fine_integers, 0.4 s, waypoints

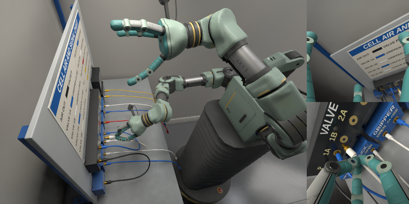R 707 -4 1069, 83 0 -57, -57 0 -83, 0, tips 0 -1 145, 5 6 148, -8 3 147. L 655 42 1535, 98 0 -17, 0 -100 0, 142, tips 0 82 147, 71 -41 147, -71 -41 147. Base. Camera 675 392 1732, -20 -64 -74, -97 21 8
70658,-394,106902,-16334,16405,-8653,0,0,-96,14543,532,611,14839,-800,256,14720,65501,4156,153530,-24054,26,-20167,14210,0,8200,14657,7106,-4103,14655,-7107,-4103,14654,0,0,0

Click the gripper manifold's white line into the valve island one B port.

72054,-331,107174,-17084,18050,-7687,6276,0,3333,11497,-3763,-2185,9440,3546,-2052,9793,65507,4163,153529,-24039,35,-20175,14210,0,8202,14656,7110,-4105,14652,-7108,-4104,14653,0,-1,0
